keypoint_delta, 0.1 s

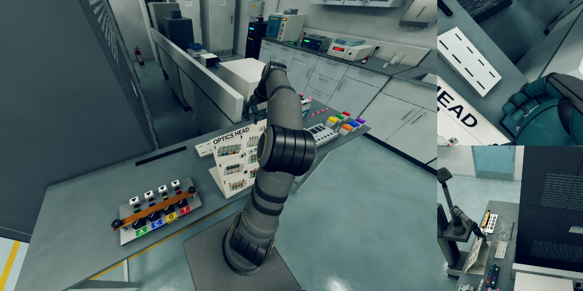R 147 388 533, 14 96 -26, -44 29 85, 40, tips 13 13 105, 18 65 105, 3 65 105. Base. Camera 677, 0 72 70, 100 0 0

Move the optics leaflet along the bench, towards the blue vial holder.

R500499500499502504503499496t500500499i500500500m499500500 B500500500
